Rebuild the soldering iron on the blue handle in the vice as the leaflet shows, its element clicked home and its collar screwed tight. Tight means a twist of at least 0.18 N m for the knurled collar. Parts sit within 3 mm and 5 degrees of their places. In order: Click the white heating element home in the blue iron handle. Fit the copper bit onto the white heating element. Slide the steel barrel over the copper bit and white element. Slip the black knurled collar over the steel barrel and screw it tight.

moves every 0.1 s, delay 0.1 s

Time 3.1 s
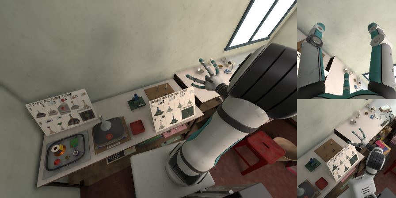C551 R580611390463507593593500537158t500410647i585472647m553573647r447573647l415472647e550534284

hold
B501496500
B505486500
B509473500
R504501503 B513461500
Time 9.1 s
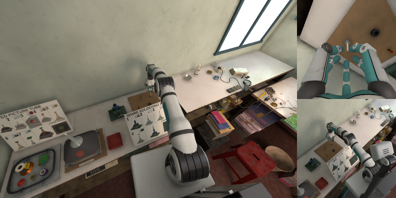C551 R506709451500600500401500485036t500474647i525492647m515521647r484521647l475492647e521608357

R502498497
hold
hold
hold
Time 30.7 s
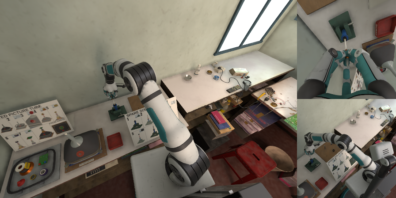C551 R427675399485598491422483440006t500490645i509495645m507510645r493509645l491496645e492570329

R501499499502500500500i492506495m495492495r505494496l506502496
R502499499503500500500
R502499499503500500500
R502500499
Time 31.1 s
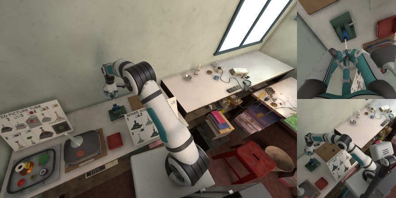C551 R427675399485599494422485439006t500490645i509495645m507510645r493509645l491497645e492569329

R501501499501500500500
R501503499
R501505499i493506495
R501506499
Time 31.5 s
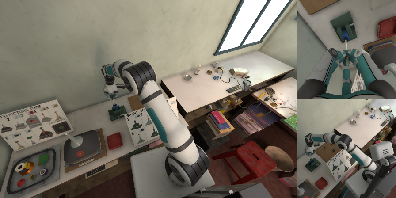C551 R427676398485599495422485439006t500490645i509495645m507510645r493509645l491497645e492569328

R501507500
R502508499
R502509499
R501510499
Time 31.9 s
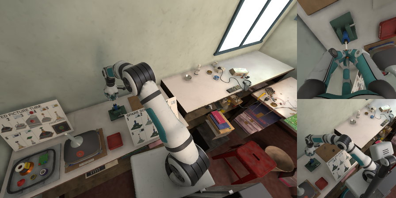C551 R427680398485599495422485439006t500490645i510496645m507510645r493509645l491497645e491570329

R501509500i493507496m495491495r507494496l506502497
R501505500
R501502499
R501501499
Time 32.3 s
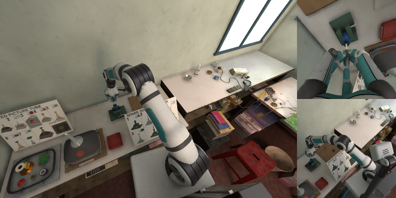C551 R427684399485599495422485439006t500491645i510496646m507510646r493509646l491497645e490572330

hold
hold
R501500499500501500500t500502498i496504497m497495497r503497497l503501498
R501500499500502500500t500499500i499500500m500499500r500499500l500500501
R501500499500503500500i501500500m500501500r500501500l499500500
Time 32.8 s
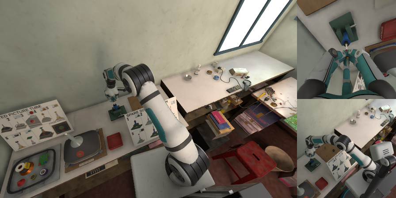C551 R427684399485599495422485440007t500490645i510496646m507510646r493510646l491497645e490572330

R501500499500503500500i501500500m501501500r500501500
R501497499t500499500r500501500l499500499
R501493499i501500500m501501500r499501500
R502483499t500494500i505499500m503504500r497504500l495498500
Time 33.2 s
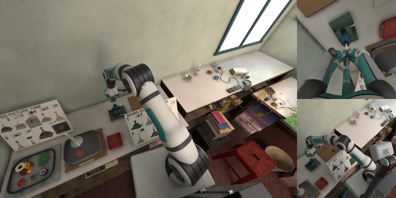C551 R427684399485599496420486442010t500489645i512495646m508512646r492511646l489496645e490572330

R503474500t500491501i511498500m505507500r495507500l491497501
R508468503501502501500t500488501i512497500m507509500r493509500l488496501
R515469508502505502500t500489501i510497500m506508500r494508500l489496501
R529480518503509504500m504505501
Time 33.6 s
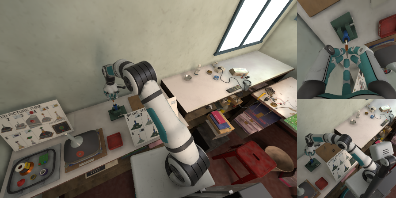C551 R428674399485599497419485443026t500480646i520493646m512518646r488517646l482494646e493567328

R540494527505512506500l496499501
R544505530505514507500
R543512528505514507500
R540521525505514507500
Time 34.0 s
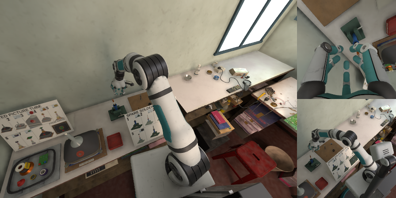C551 R443670410477597506412482457039t500473646i526492646m516523647r484522646l474492647e502561328

R536526523505513507500
R534529521505512508500
R533531520504512508500
R533531521504512508500
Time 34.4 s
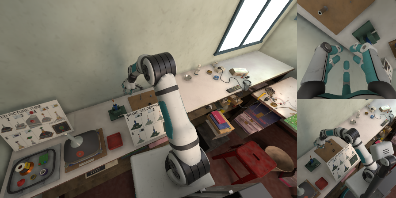C551 R458682421469593518407474473039t500473646i526491646m516523647r484522646l474492647e510563333

R533531521504512509500
R533530521504512509500
R532529520503512509500
R528525517503510508500
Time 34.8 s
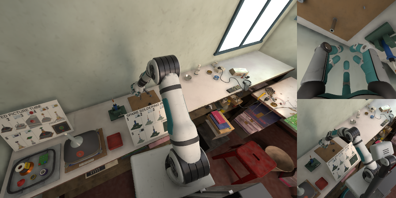C551 R472696430461587530408463488039t500473646i526491646m516523647r484522646l474492647e516570341

R522520513502507507500
R514512508502505504500
R507506504501503502500
R502501501
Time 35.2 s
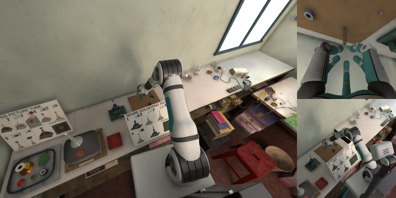C551 R482705436457582537411454498039t500473646i526491646m516523647r484522646l474492647e521577346

hold
hold
R501499499
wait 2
R501501500
R501503500
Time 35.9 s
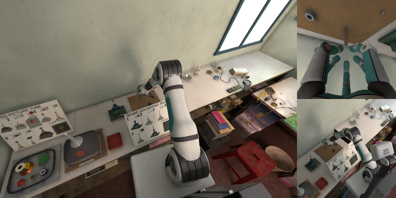C551 R482705437457582537411454499039t500473646i526491646m516523647r484522646l474492647e521577347

R500509500
R499515501
R498519502
R498520502
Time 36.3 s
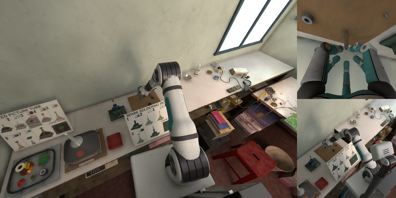C551 R482711438457582537411454499039t500473646i526491646m516523647r484522646l474492647e521581348

R499518501
R499514501
R500508500
R500503499
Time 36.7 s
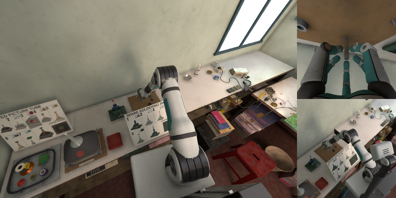C551 R481718439457582537411454499039t500473646i526491646m516523647r484522646l474492647e520587351

hold
R501500499
hold
hold
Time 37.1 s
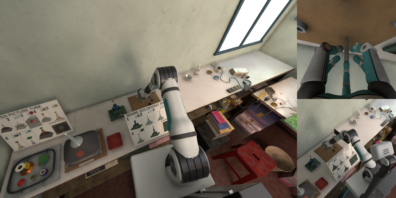C551 R481719439457582537411454499039t500473646i526491646m516523647r484522646l474492647e520588352

Rt500501501i499500501m499498500l502501500
Rt500505501i496501501m497495500r502497501l505502500
Rt500508500i493503500m495492500r504494501l508503500
Rt500510499i490503499m493491499r506491500l510503499
Ri489504499m496495499r507490499
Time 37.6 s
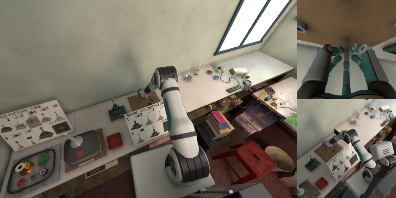C551 R481719439457582537411454499028t500479647i521493647m513517647r486519647l480494647e520588352

Rt500505500i495502500m496495500r504495500l505502500
Rt500505500i495502500m497496500r503496500l504501500
Rt500502499i497501498m498498498r502497498l502501499
Rt500504497i492502495m496495495r506493494l506502496
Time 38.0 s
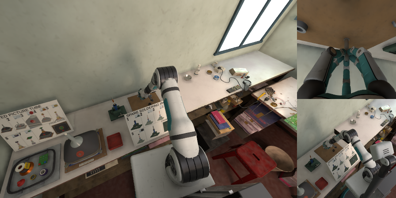C551 R481719439457582537411454499014t500485647i515496647m508512647r490513648l486496647e520588352

Rt500506495i489503493m495493494r508490492l508503494
Rt500506496i490503494r507491494l507502495
R500497500m496495497r506492495l506502496
R500494500i490502495
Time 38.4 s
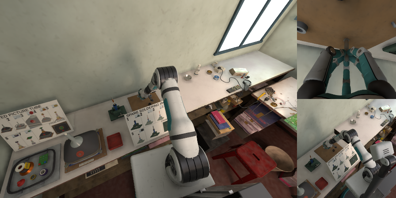C551 R481719438457582537411454499012t500486645i514496646m508511645r492511646l488496645e520588352

R500490500
R501487500
R501486499
R501487499
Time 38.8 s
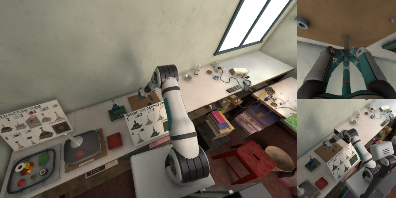C551 R481715439457582537411454499012t500486645i514496646m508511645r491511646l488496645e520586351

R500492499
R500495500r505494495
Rl505502497
hold
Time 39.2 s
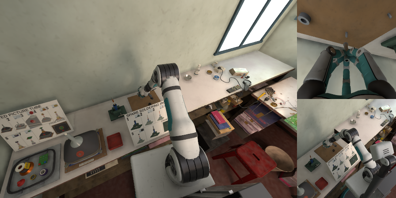C551 R481712439457582537411454499010t500487645i513496646m508510645r492510645l488496644e520583350

Ri491501495r505495496
Rt500503498i492501495m497496497r504496497l503502498
Rt500502499i494501496m498497498r503497498l502501499
Ri494501497m498498498
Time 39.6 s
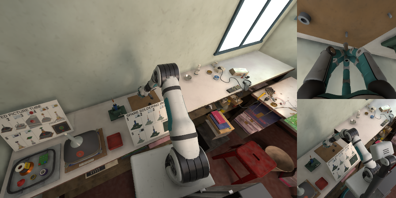C551 R481712439457582537411454499010t500486645i513496645m508510645r492510645l488496644e520583350

hold
hold
R499496497500499500500t500503498i493501496r504496497
R496491495500498499500l503502498
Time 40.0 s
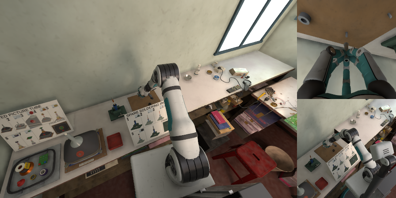C551 R481712439457582537411454498011t500486645i513496645m508510645r492510645l488496645e520583350

R490481491499496496500t500504498m497497498l504502498
R483471486499493494500
R478464482498491493500i492502496r505495496
R476462481498490493500t500504498m497496498l505502498
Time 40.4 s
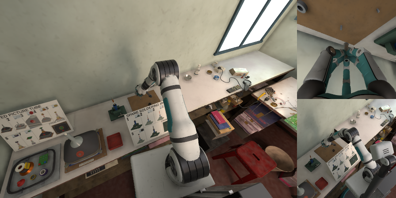C551 R475703434459585533409460492010t500486645i513496645m508510645r492510645l488496645e518577346

R476461481497489493500t500505498i491502495m496495497r505494496l506502497
R476461481497489493500
R476460481497489493500m496496497
R476460481497489493500
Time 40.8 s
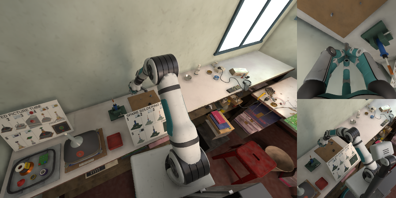C551 R464686426464590523407469478010t500487645i513496645m508510645r493510645l488496645e513566337

R476460481497489493500
R475461480496489494500
R474463480496489494500
R473467479496488494500
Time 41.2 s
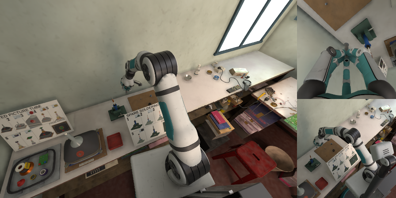C551 R452669418471595513409477464010t500487645i513496645m508510645r493510645l488496645e509559329

R471473477496488495500
R469479475496488495500
R467486474496488495500
R468493475496489496500
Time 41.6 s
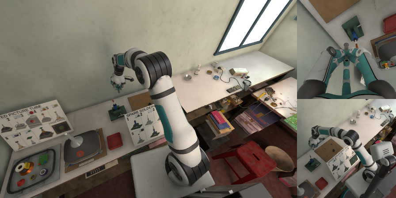C551 R439659407478597503416482449010t500487645i513496645m508510645r493510645l488496645e503558325

R473498479496491497500
R480501483497493497500
R488501489498496499500
R494501494499498500500
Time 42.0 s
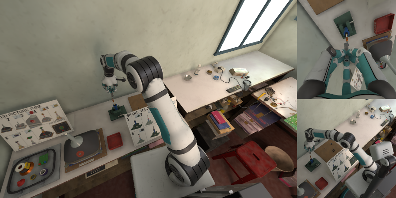C551 R428659399483598496422484440010t500487645i513496645m508510645r493510645l488496645e496561324

hold
hold
hold
Rt500505497m496497498l505501497
hold
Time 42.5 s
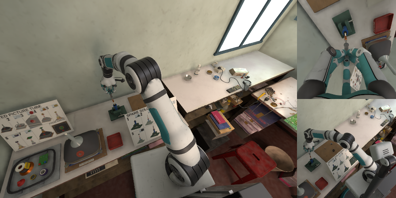C551 R427659398483598495422484439010t500487645i513496645m508510645r493510645l488496645e495562324

hold
R501499499501500500500
R501499498502500499500
R501500498502500499500
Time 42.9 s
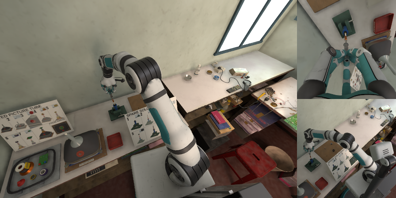C551 R427659398483598496422484439010t500487645i513496645m508511645r492510645l488496644e495562324

R501501498502500500500i490502494l505501498
R501503499
R501505499
R502508499
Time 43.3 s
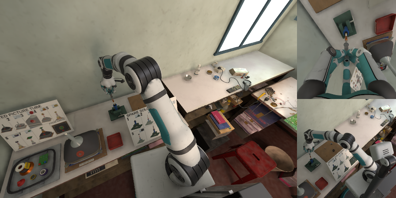C551 R427660398484599498422486439010t500487645i512496645m508511645r492510645l488496645e495562323

R502511499
R501514499
R501517499
R501519499
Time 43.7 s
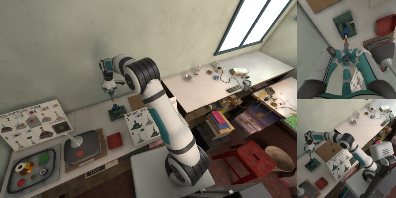C551 R427666398484599498422486439010t500487645i512496645m508511645r492510645l488496645e494563325

R501519500
R502519499
R502519499
R501518499
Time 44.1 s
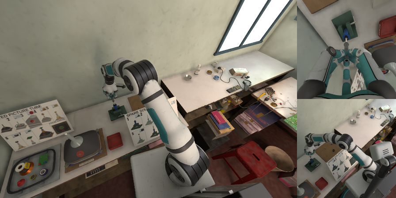C551 R427675398484599498422486439010t500487645i512496645m508511645r492510645l488496645e492567327

R501517499
R502515499
R501510499l505502497
R501506499
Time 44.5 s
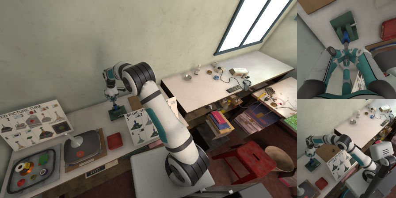C551 R427683398484599498422486439010t500487645i512496645m508511645r492510645l488496645e491570329

R501503499
hold
hold
hold
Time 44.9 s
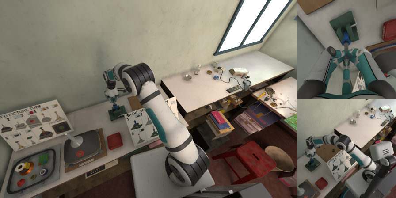C551 R426685398484599498422486439010t500487645i512496645m508511645r492510645l488496645e490571329

R501499499500499500500t500503499i495501498m498498499r503497498l502501499
R501499499500498500500t500499500i499500500m500499500r500499500l501500500
R502499499500497500500i501500500m500501500r500501500l499500500
R502499500500497500500m500501500r499501500
R501497500t500499499i501500499m501501499l499500499
